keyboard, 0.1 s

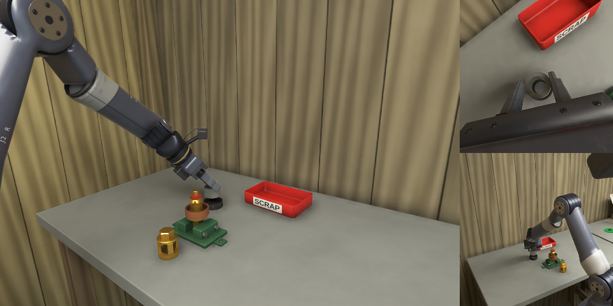R -62 304 770, 58 76 29, 46 -1 -89, 44. Base. Camera 374, -1 27 96, 100 3 0

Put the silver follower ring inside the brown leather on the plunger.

> d1 r8 x6
